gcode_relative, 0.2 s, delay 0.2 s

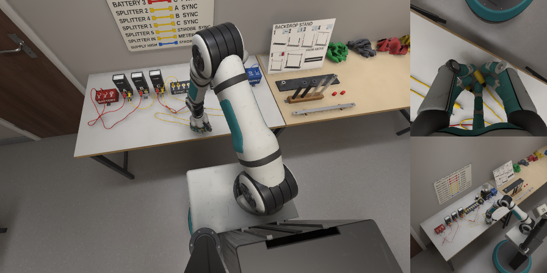R 489 117 776, -6 -10 -99, 45 89 -11, 27, tips 0 -22 146, 21 -7 146, 12 17 146, -13 17 146, -20 -6 146. Base. Camera 4 177 1659, 44 -7 -90, -17 -99 0

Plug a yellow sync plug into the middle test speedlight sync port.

G91 G1 X1.4 Y1.0 Z2.6 A-9.2 B4.2 C-0.3 S24.8
M100 (middle) -1.1 -1.3 0.0
M100 (little) 1.3 -0.3 0.2
